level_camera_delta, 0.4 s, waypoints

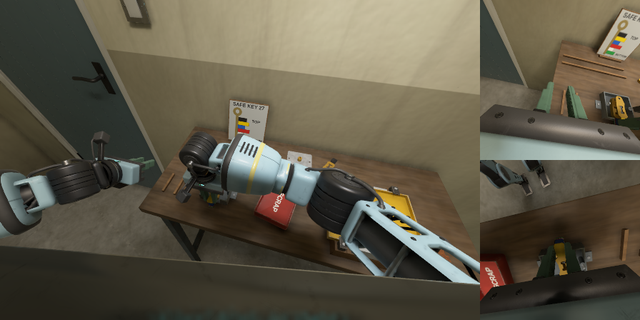R -93 527 304, 1 100 -1, -96 1 27, 19. L -290 443 379, 21 60 77, 97 1 -26, 26. Base. Camera 1421, 0 75 66, 100 0 0

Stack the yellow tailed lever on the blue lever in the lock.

R501507500500500500481 L500500500
